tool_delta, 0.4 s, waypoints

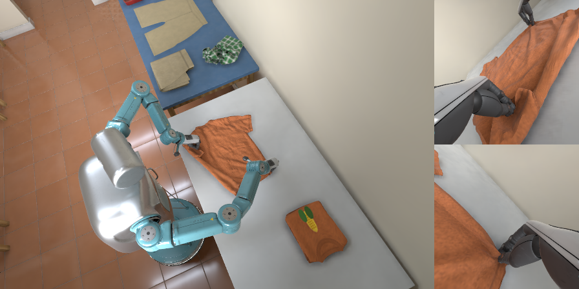R 122 1302 511, 0 100 0, 86 0 52, 0, tips 14 40 125, 22 49 125, 7 52 126. L -283 1297 662, 0 100 0, -91 0 -42, 0, tips 14 -47 124, 22 -51 126, 5 -48 125. Base. Camera 2118, -11 88 46, 99 12 0

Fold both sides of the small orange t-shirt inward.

R500500501t507540478i495473485m498486492 L500499494t506463479i496528485m500513493 B500500500
